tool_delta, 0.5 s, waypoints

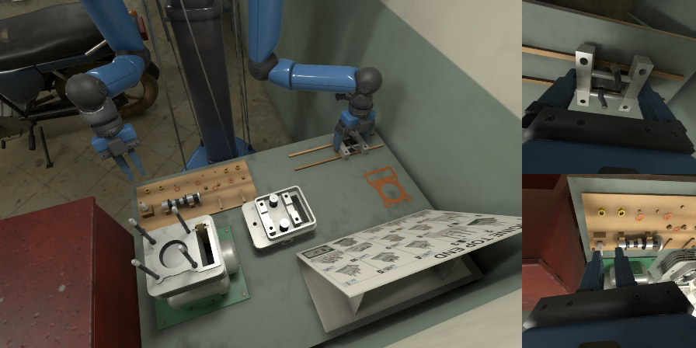R -332 595 390, 22 91 -36, 86 0 52, 21. L 307 693 582, 5 99 -13, 95 0 32, 94. Base. Camera 714, 0 84 54, 100 -1 0

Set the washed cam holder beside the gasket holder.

R500500500 L495500458 B500500500
